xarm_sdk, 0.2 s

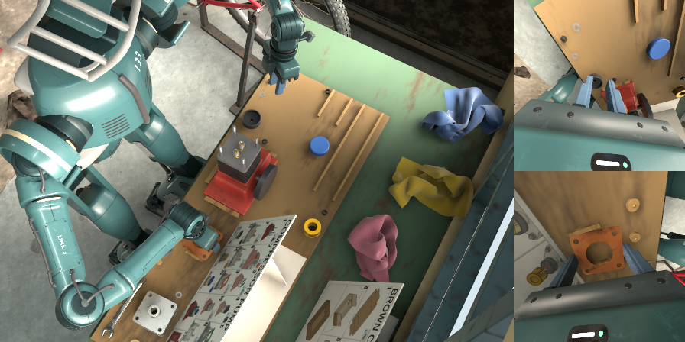R 350 -118 30, 3 13 -99, -99 11 -1, 81. L 335 304 144, -1 -19 -98, 81 -58 10, 25. Base. Camera 750 -527 1696, -20 35 -91, 87 48 -1
right.set_servo_cartesian([350.4, -117.8, 30.4, -179.2, 7.8, -96.0])
right.set_gripper_position(627)
left.set_servo_cartesian([334.5, 304.3, 143.8, 174.0, 9.2, 53.6])
left.set_gripper_position(194)
base.move(0.0, 0.0, 0.0)

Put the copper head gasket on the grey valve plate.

right.set_servo_cartesian([350.4, -117.7, 30.4, -179.2, 7.9, -95.9])
right.set_gripper_position(554)
left.set_servo_cartesian([324.7, 357.3, 96.0, 179.1, 1.4, 45.0])
base.move(-0.1, 0.0, 0.0)
